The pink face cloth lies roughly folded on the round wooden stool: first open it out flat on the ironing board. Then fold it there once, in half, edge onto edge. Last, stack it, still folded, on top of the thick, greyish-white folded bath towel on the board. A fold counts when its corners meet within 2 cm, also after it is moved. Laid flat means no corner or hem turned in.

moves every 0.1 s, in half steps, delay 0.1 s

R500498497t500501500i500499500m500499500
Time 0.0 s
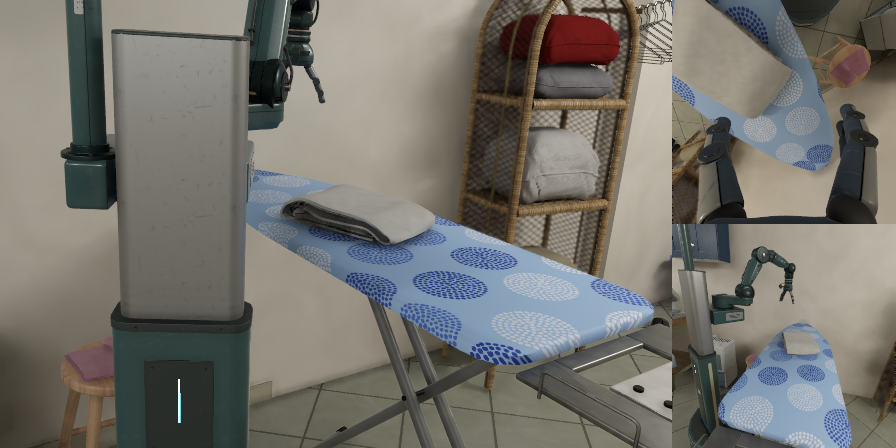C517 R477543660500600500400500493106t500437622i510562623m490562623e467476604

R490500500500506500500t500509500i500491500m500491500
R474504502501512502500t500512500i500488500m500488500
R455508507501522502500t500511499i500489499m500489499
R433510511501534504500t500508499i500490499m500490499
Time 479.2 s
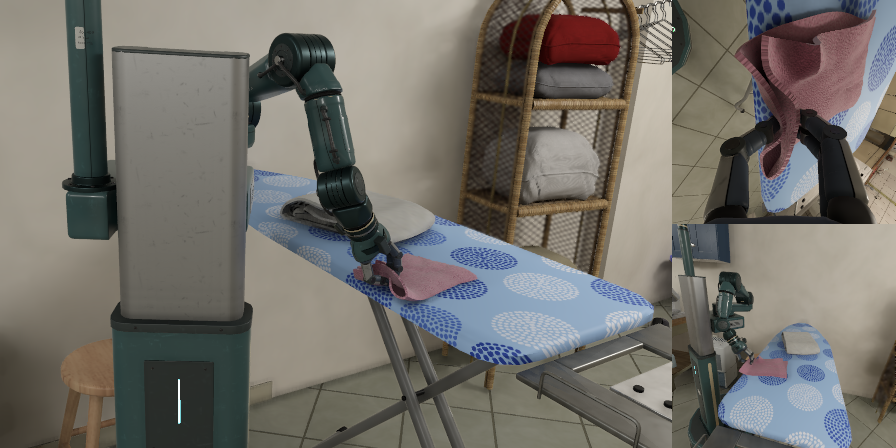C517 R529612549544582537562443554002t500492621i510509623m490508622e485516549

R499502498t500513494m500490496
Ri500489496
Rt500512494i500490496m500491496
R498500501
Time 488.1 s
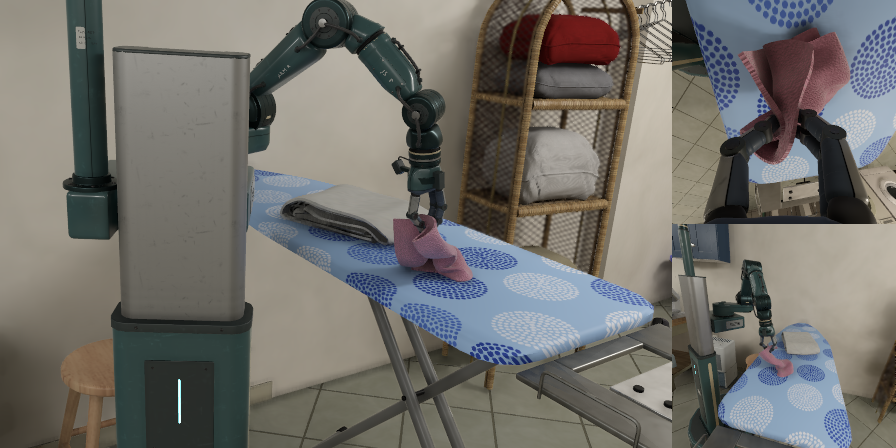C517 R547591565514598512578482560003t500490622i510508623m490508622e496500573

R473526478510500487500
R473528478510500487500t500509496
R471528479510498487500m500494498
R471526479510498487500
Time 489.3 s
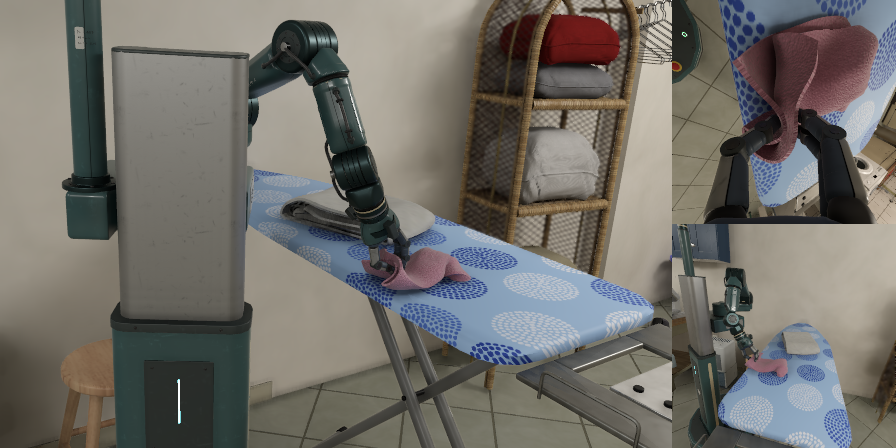C517 R532607553539587531569450553003t500491622i510509623m490508623e486510556

hold
hold
hold
R507486510495500504500t500507497i500494498m500495498
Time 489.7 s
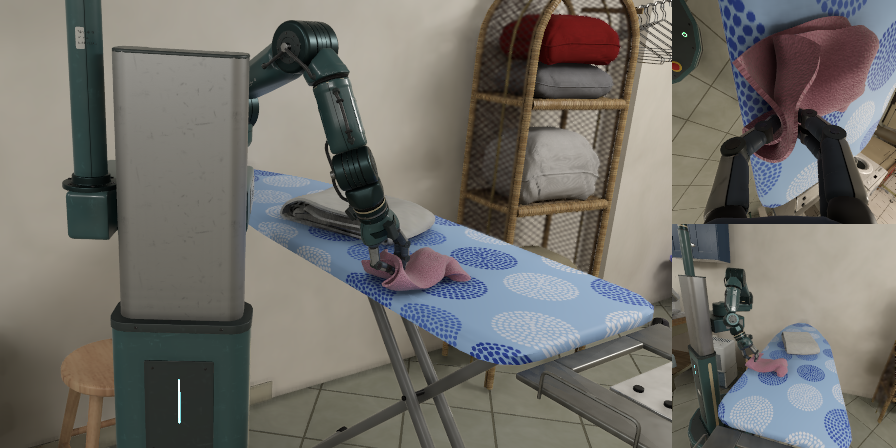C517 R532607553539587531569450553003t500491622i510509623m490509623e486510556

R519472518492500509500t500506498i500495498
R531458527489500516500
R537448535486498521500
R541444537483498523500t500506498m500496498
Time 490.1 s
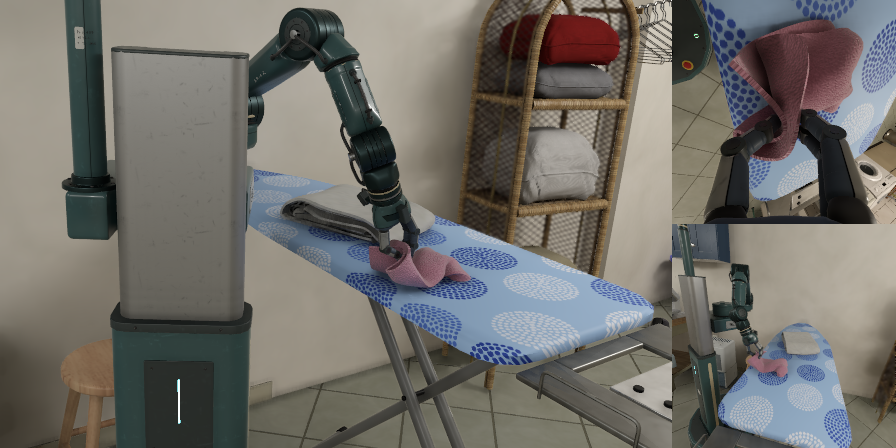C517 R537600557531592525572460556003t500491622i510509623m490508623e488505561

R544442537483500521500t500505498
R542440535483502521500i500496499m500497499
R540440535485506519500t500505498
R536438533488512517500
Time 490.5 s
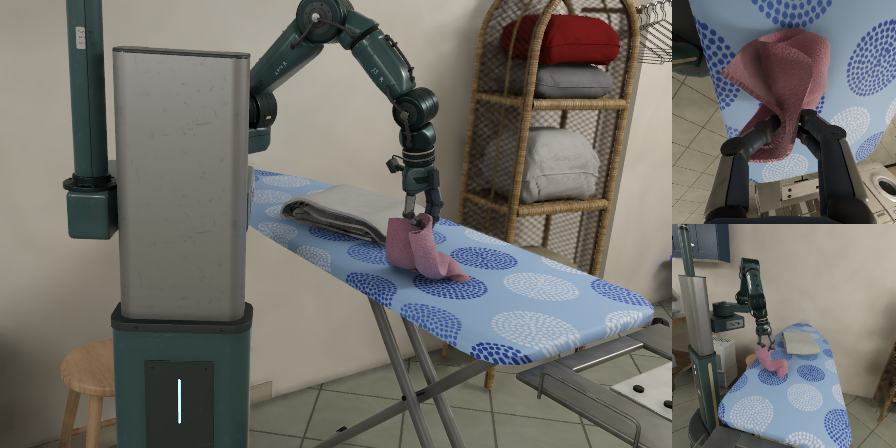C517 R548586566514598511578483560004t500490623i510509623m490508623e495497573

R534436532491514515500t500505498
R533434530493518513500i500497499
R532434528493522510500t500504498
R532438526495528509500m500498499
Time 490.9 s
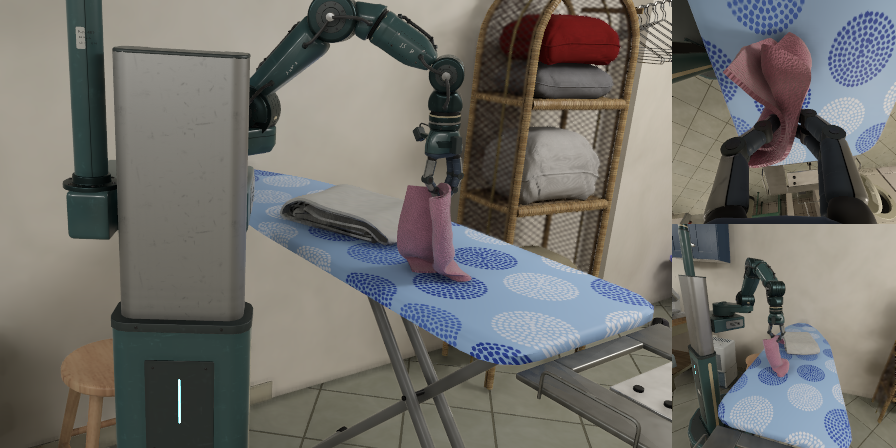C517 R556572573504600503587495549004t500490623i510509623m490508623e499497577

R528444524496534508500i500498499
R522460519498544507500
R511476511500552503500t500505498i500497499m500497499
R505488506500556500500t500507497i500495498m500496498
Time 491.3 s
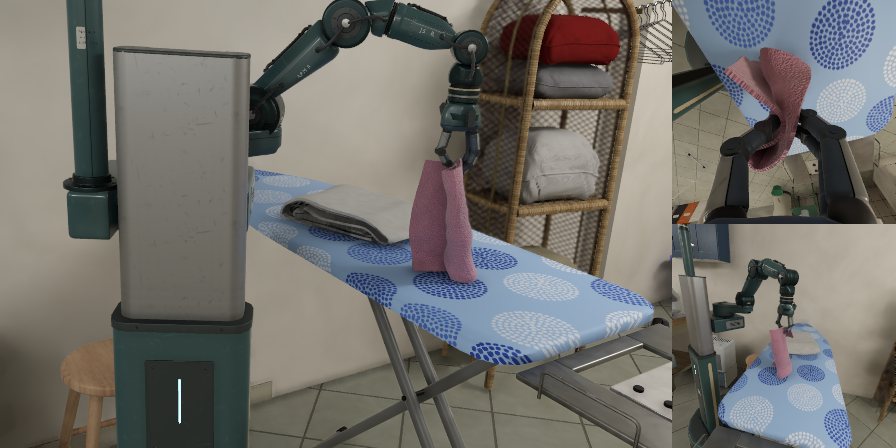C517 R561563577500600500598500519004t500490622i510509623m490508623e504499579

R501494504500556500500m500495498
R502498503500556500500t500507497
R501500502500556500500t500508497i500494498
R501500502500556500500
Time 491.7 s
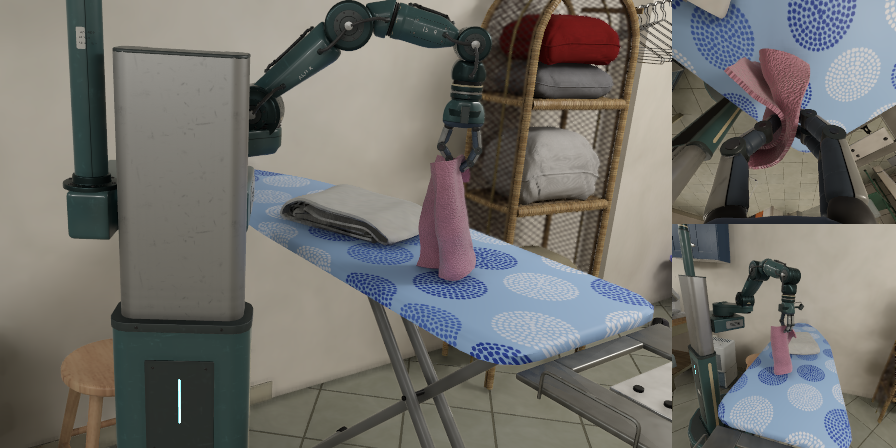C517 R562562577500600500598500482003t500491622i510509623m490508623e504500579

R501498502502556499500
R500498503502556499500
R500498503500554500500t500507497i500495498
R501498502500554500500t500506498m500495499
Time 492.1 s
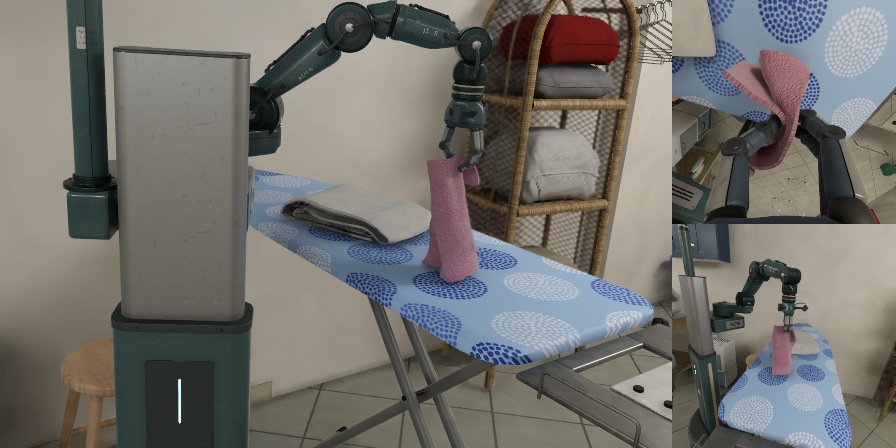C517 R563562578500600501579500439003t500491622i510508623m490508623e505501579

R502498503500556500500i500496498m500496499
R501498502500556500500t500505498
R501498502499556498500
R501498502499556498500t500504499i500497499m500497499
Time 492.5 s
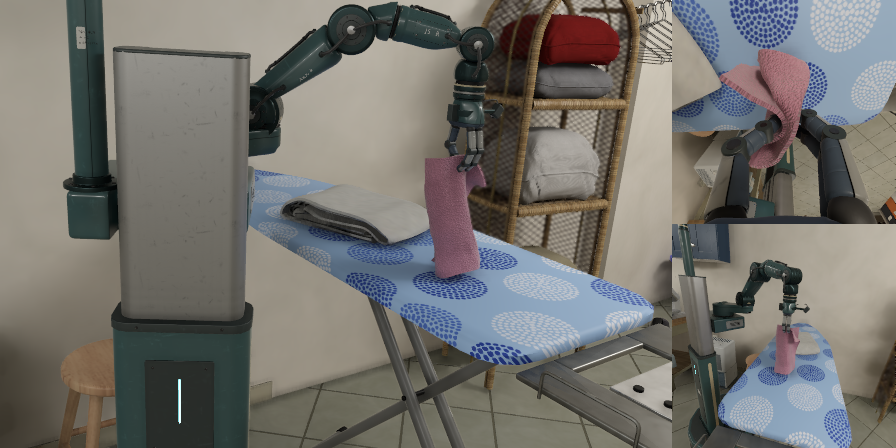C517 R564562579500600500546500411003t500491622i510509623m490509623e505502580

R501498502500556500500t500503499
R501498502500556500500
R501500502500556500500t500503499i500498499m500498499
R500500503500556500500t500502499
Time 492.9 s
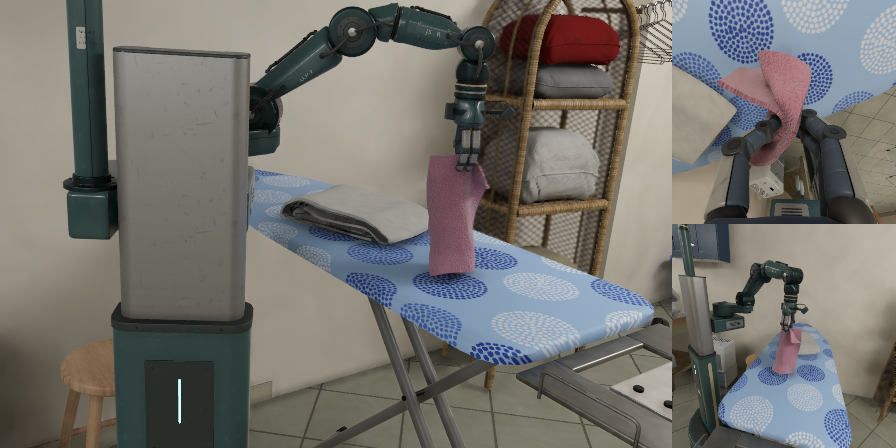C517 R564562579501600500505500400003t500491623i510509623m490509623e506503580

R500498503500556500500
R501496502500556500500
R502498503500556500500
R501500502500556500500
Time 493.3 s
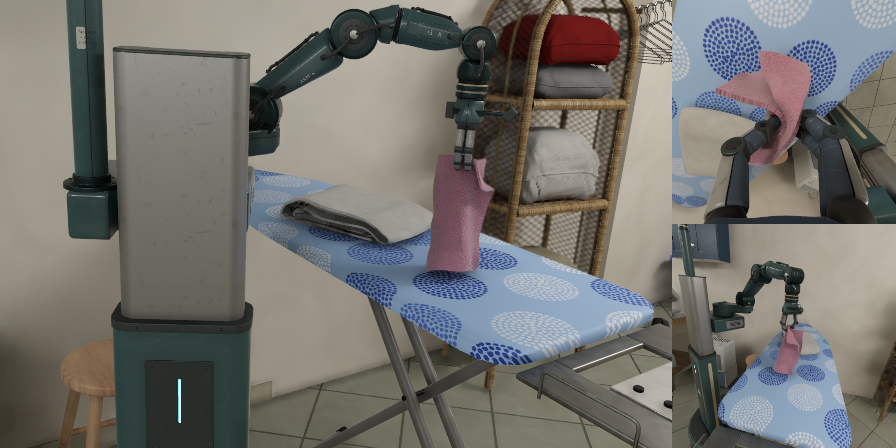C517 R565562580500600500463500407004t500490623i510509623m490509623e507504580

R501498502500554500500t500504498i500497499m500497499
R500498503500554500500
R500498503500550500500
R501498502500538500500t500504498i500497499m500496499
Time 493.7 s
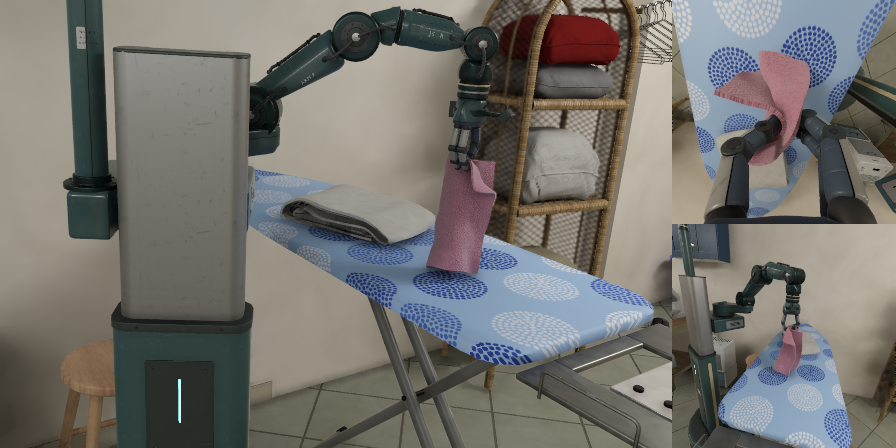C517 R566562580500600500432500426003t500491622i510508623m490509623e508505581

R500498500500526500500t500505498i500496499
R497498500500514500500
hold
Ri500497499
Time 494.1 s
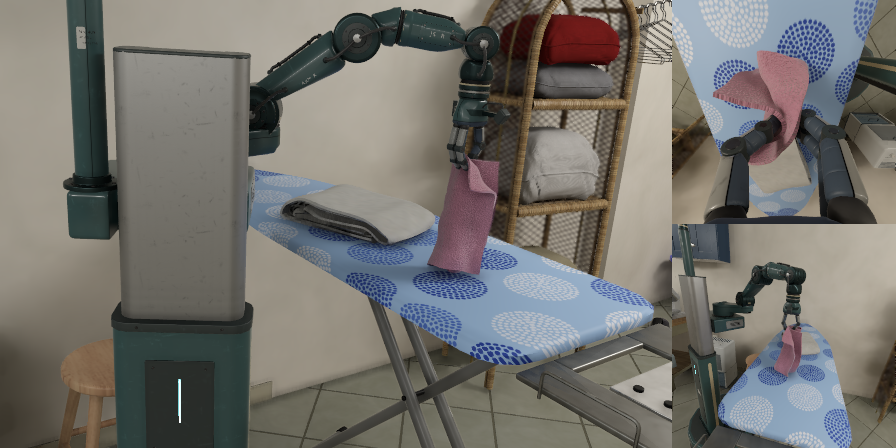C517 R566561580500600500421500439003t500491622i510508623m490508623e508505581

Rt500504499
Ri500498499m500497499
hold
Rt500503499m500498499
